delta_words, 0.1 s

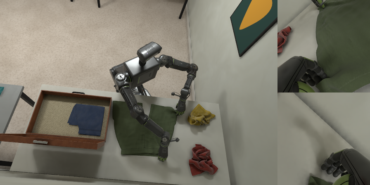R 356 1498 159, -1 100 -1, 2 -1 -100, 60, tips 15 9 124, 21 85 126, 4 84 126, -13 85 122, -27 87 109. L 517 1498 557, -1 100 0, 8 0 100, 52, tips 15 -13 124, 21 -81 125, 4 -80 125, -13 -81 122, -28 -83 109. Base. Camera 1516, 9 90 44, 99 -10 0

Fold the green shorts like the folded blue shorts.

R up 9 near 1 tipaway 0 open 1t500500501i500500500m500500500r500501500l500500500 L left 1 up 15 cw 1t500501500i500500500m499499500l500500500 B500500500
